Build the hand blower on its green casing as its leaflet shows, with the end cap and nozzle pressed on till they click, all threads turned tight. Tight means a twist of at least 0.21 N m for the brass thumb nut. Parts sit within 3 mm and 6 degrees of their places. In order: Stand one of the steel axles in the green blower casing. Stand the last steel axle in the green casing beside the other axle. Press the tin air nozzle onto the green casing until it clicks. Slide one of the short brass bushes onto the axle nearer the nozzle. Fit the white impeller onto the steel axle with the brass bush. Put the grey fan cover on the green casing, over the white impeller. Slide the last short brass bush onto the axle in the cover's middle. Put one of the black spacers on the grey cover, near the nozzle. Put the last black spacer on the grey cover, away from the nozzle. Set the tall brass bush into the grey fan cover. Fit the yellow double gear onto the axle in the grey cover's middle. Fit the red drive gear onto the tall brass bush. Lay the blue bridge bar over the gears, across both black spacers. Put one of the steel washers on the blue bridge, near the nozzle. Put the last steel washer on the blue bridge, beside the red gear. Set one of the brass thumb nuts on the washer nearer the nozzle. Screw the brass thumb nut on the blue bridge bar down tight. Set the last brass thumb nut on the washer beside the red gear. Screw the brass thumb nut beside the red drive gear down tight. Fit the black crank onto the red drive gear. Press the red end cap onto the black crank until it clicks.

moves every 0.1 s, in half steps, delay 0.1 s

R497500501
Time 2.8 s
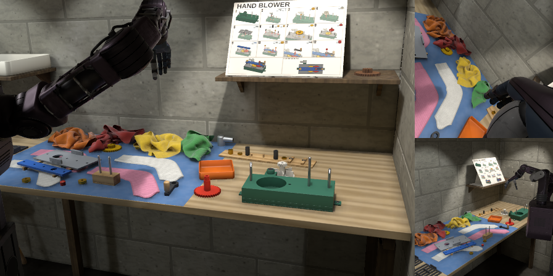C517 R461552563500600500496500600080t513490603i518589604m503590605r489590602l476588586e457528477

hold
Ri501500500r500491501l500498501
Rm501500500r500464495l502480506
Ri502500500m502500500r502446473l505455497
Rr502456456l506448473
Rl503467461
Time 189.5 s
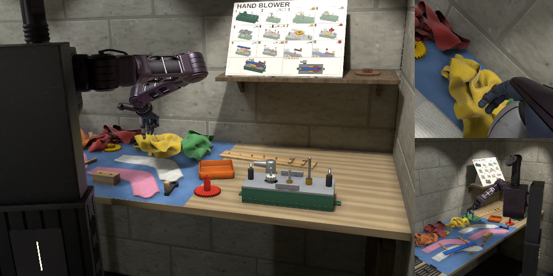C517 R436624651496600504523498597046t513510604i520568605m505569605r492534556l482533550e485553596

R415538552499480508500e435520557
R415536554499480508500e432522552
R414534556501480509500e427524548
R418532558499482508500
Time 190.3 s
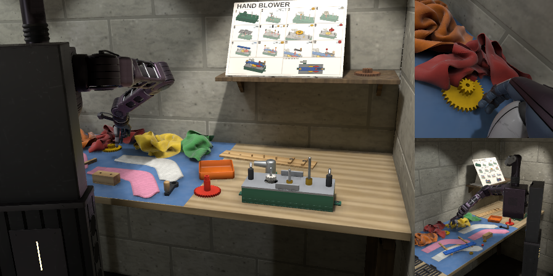C517 R400640676483598497496502600046t513510604i520568605m505569605r492534556l482533550e455563617

R492500504
hold
hold
R494516498
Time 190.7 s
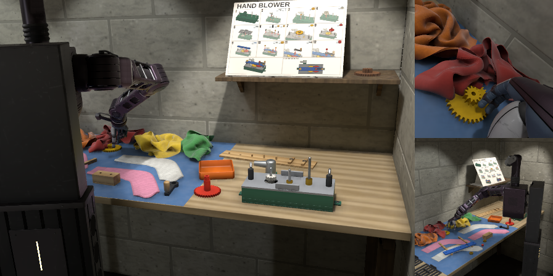C517 R397641679481598497495502600046t513510604i520568605m505569605r492534556l482533550e451564618

R492530497
R494528498
R496520499
hold
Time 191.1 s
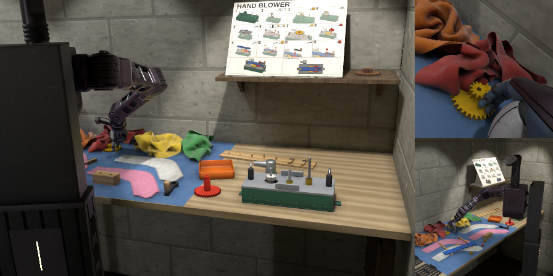C517 R396646678481598497495502600046t513510604i520568605m505569605r492534556l482533550e449568618

hold
R506504489
R513502481m501501501
R522502474
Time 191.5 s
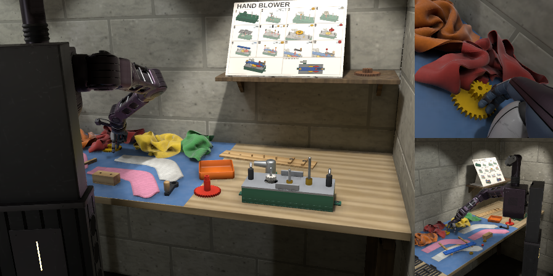C517 R396646678481598498495501600046t513510604i520568605m505569605r492534556l482533550e450568618

R527502472e534492489
R530502468
R529502468m499499500
R528500470m499498500
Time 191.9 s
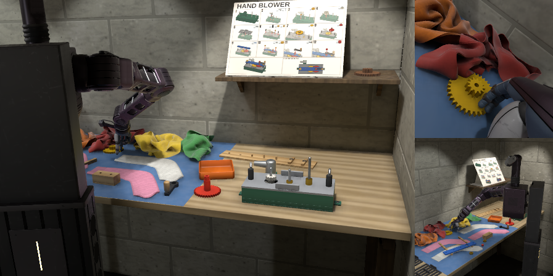C517 R402646673481598498495501600046t513510604i520568605m506570606r492534556l482533550e457567615

R527498472
R518486481
R507472492
R493470508499506496500
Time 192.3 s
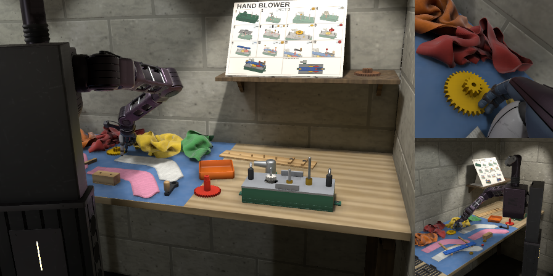C517 R407645667481598498495501600046t513510604i520568605m505568606r492534556l482533550e464567612

R484474522500514489500m500501500
R479482535500522483500
R474488542499528478500e428492536
R474492542501528479500e425494531
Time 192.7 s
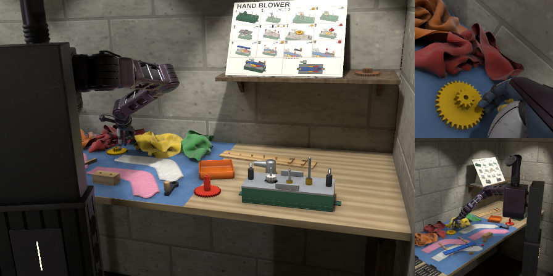C517 R405640672488599499505502600046t513510604i520568605m505569606r492534556l482533550e459564615

R477494534502524484500
R487496519502514490500
R494498504
hold
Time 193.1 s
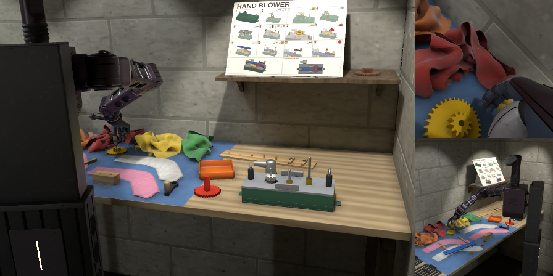C517 R401639679499600500522500598046t513510604i520568605m505569606r492534556l482533550e445564620

R499498497500500500500
hold
R496500499
R486510497
